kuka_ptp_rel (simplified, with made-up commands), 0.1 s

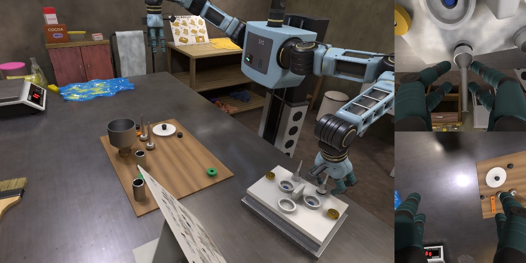R joints 123 30 -107 74 -63 99 132, 525 -169 335, 0 0 -100, 0 100 0, 112, tips 19 -66 131, 19 66 131, -19 66 131, -19 -66 131. L joints 75 116 -93 105 -89 97 -94, 166 569 98, -41 -5 -91, 13 -99 0, 27, tips 18 22 131, 19 -21 131, -19 -21 131, -19 21 131. Torso joints 677. Base. Camera 727 911 578, -30 -79 -53, -94 34 4

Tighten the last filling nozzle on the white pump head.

R: PTP_REL {A1 -0.05, A2 -0.11, A3 -0.01, A4 -0.18, A5 0.00, A6 0.02, A7 -0.07}
L: PTP_REL {A1 0.67, A2 -1.68, A3 -0.13, A4 -1.76, A5 -0.01, A6 0.52, A7 -0.06}
L: GRIP(24.7)
